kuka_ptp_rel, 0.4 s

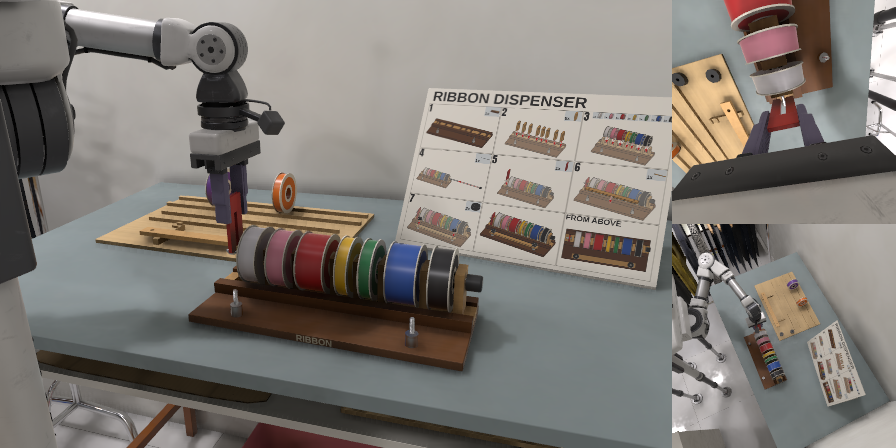R joints -71 105 86 139 77 81 15, 553 2 131, -1 0 -100, -99 -13 1, 36. Torso joints 608. Base. Camera -62 -500 383, 83 45 -33, 47 -88 -2

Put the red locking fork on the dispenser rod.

PTP_REL {A1 0.54, A2 -0.51, A3 1.69, A4 0.11, A5 1.60, A6 -0.72, A7 -0.48}
GRIP(29.5)
